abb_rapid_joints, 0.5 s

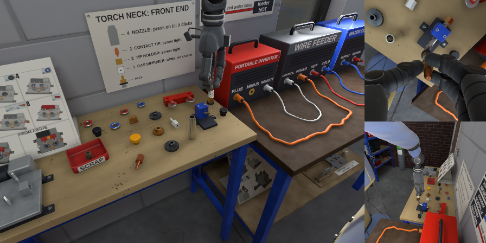R joints 128 27 -124 121 -61 21 -118, 642 -100 1001, 0 -1 -100, 46 -89 1, 1, tips 0 -14 176, 15 8 176, -15 13 178. Torso joints 629. Base. Camera 183 326 1320, 66 -45 -60, -58 -81 -3
MoveAbsJ [128.4,27.0,-124.2,121.0,-60.7,21.3,-118.2], vmax, fine, tool0;
g_MoveTo 1.4;
Set_thumb [0.0,-13.5,176.0];
Set_index [15.2,8.2,176.2];
Set_middle [-15.2,12.7,178.0];
Set_torso [629.5];
Set_base [0.0,0.0,0.0];

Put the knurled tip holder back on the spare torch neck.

MoveAbsJ [125.6,28.4,-120.7,120.5,-64.2,20.7,-81.7], vmax, fine, tool0;
g_MoveTo 0.0;
Set_thumb [0.0,-3.9,171.9];
Set_index [15.2,6.8,175.6];
Set_middle [-15.2,2.1,173.7];
Set_base [0.1,0.2,0.0];
